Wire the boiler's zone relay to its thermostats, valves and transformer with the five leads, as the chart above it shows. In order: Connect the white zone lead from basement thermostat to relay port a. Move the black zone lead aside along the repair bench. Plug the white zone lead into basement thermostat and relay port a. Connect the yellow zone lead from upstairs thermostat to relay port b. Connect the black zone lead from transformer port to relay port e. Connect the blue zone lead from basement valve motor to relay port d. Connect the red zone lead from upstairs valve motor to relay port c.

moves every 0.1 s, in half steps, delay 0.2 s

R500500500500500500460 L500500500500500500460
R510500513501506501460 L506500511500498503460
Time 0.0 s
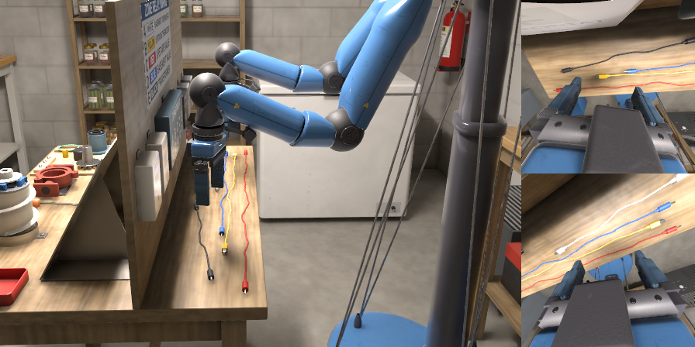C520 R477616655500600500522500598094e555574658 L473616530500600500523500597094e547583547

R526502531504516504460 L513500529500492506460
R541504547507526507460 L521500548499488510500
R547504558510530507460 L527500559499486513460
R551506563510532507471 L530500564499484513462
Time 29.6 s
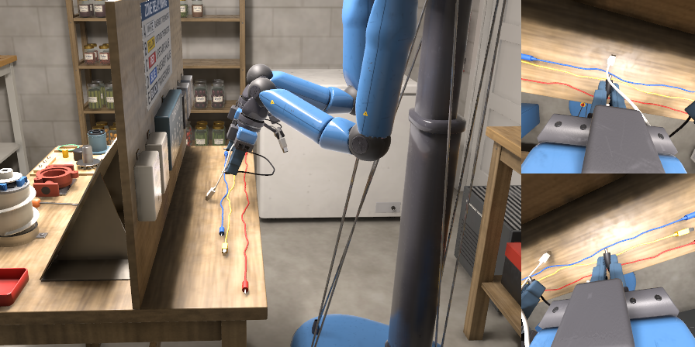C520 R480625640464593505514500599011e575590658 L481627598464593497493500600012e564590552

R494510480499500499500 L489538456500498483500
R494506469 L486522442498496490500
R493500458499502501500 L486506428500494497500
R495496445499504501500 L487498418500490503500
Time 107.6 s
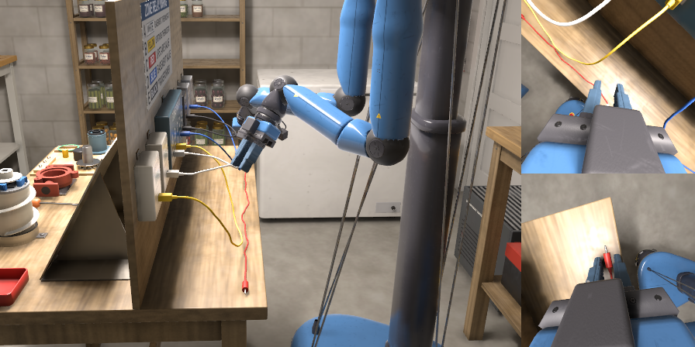C520 R489647698495593536600505501022e568590656 L487617576451579463440500580027e573590545

hold
hold
hold
hold
hold
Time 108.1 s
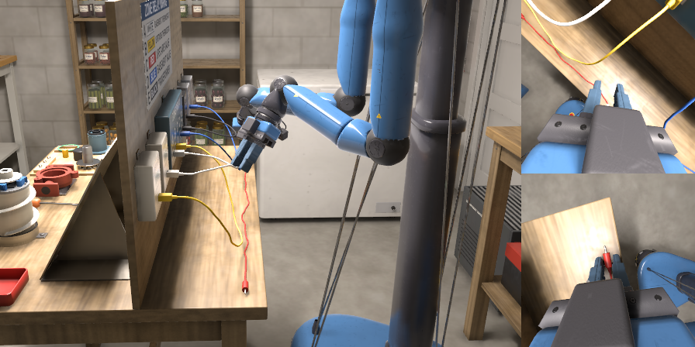C520 R489647698496593536600504501013e568590656 L487617576451579463440500580027e573590545

hold
hold
R500476511499498501500 L501506499501492499495
R499452527499496501500 L504514496506482497500
R500446552499494499500 L506518494510478498500
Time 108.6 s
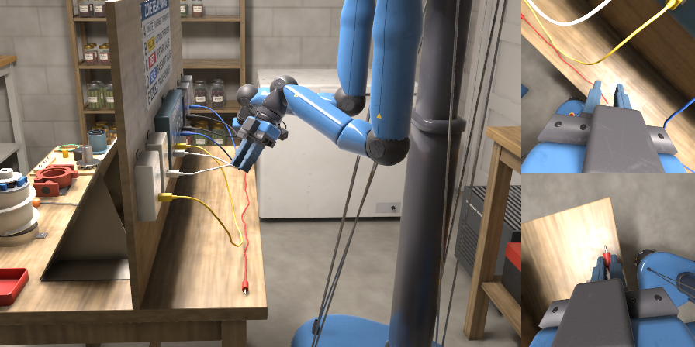C520 R489647698495593536600505501011e568590656 L487617576451579463440500580027e573590545

R497448575500492497500 L507522496510476498500
R496450585501492499500 L508524494510474498500
R498450586501492499500 L507522493510472498500
R498450586501490499500 L507522493510472498500
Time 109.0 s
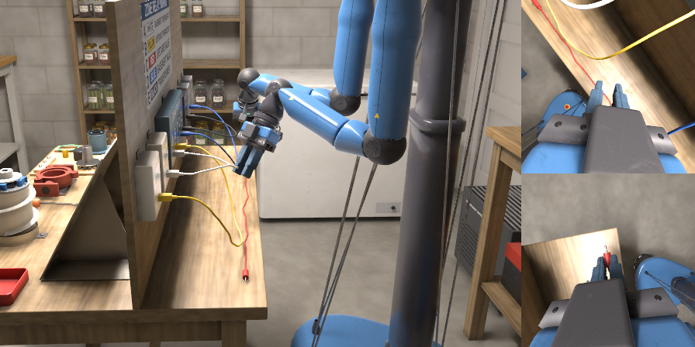C520 R488635711494593535600505506011e565590657 L489621575459582460426496567022e571590546

R496450585501490499500 L507524496510472498500
R496452585501490499500 L507524496510474498500
R498454586501490499500 L506522494510474498500
R499458588501488499500 L508522494510472498500
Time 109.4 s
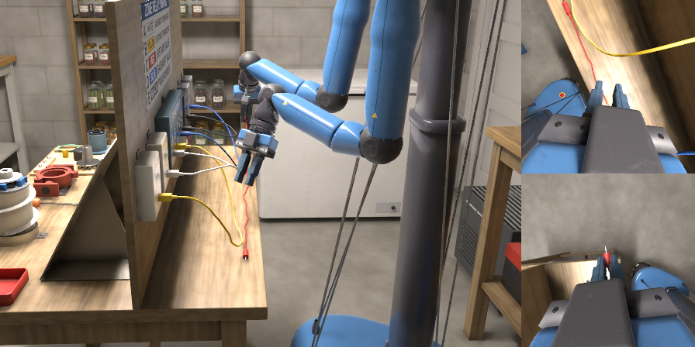C520 R487624730492593535599504514011e556589663 L490627573469585459413492550022e570590548

R499462591501484499500 L508524494510472498500
R501466592500484497500 L507524496511474497500
R501466592500484497500 L507522496511474500500
R501466589501484499500 L507522496510474498500
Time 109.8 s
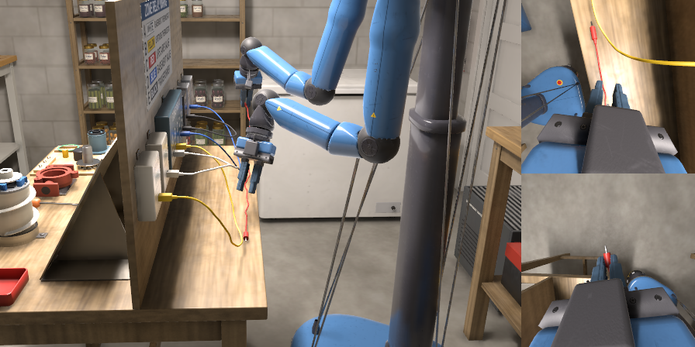C520 R487616747490593534597503523011e548586675 L492631572477589459406491532022e569590549

R502468582501484499500 L507520496510476498500
R500474564501488499500 L506514497507482498500
R501482545501492499500 L503510497504488498500
R501488525 L501506499503494500500
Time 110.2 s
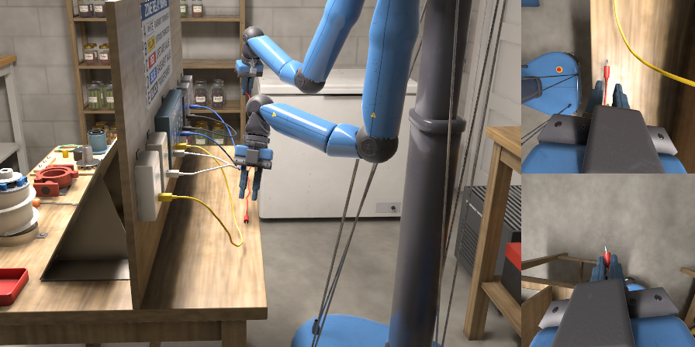C520 R487609769487594533593501535011e542580688 L493637571487592463401490511022e568590549

R499492513500498500500 L501502499501496501500
hold
L500500500
hold
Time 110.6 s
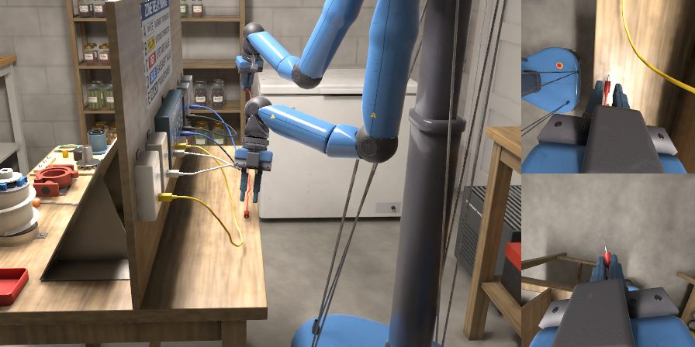C520 R487607774486594532592500538011e540577694 L493638571488593464401490506022e568590549

hold
hold
hold
R503500500
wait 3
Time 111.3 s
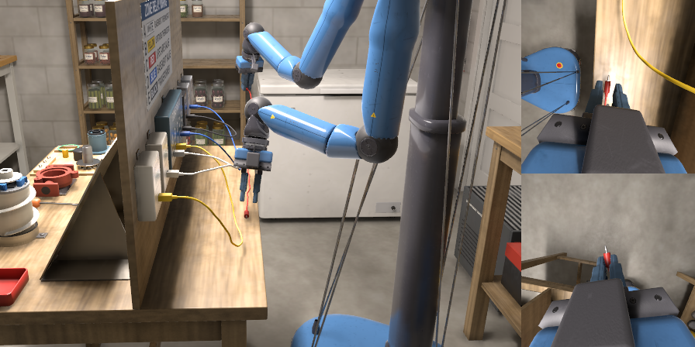C520 R487607774486594532592500538011e540577694 L493638571488593464401490506022e568590549

L496522507501500496500
L493542513501502493500
L495542509
L496534504
L499520501
